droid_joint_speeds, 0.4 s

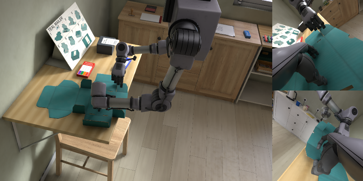R joints -12 15 89 -118 80 84, 294 -147 1000, -2 15 -99, 7 99 15, 21, tips 15 21 109, 23 69 110, 5 43 74, -11 40 66, -27 38 59. L joints 2 -6 81 -148 79 86, 392 26 997, 8 0 -100, -4 100 -1, 80, tips 14 1 124, 25 -96 125, 5 -91 125, -11 -41 64, -27 -38 58. Torso joints 739. Base. Camera 232 1193 2133, -2 -76 -66, -99 -6 10

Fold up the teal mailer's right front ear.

[-0.01, -0.08, 0.29, -0.12, 0.14, 0.25, 0.97, -0.001, 0.005, -0.003, 0.000, 0.000, 0.000, 0.000, 0.000, 0.000, 0.000, 0.000, 0.000, 0.000, 0.000, 0.000, 0.00, 0.00, 0.00, 0.00, 0.00, 0.00, 0.19, 0.000, 0.000, 0.000, 0.000, 0.000, 0.000, 0.000, 0.000, 0.000, 0.000, 0.000, 0.000, 0.000, 0.000, 0.000, 0.000, 0.000, 0.000, 0.000]
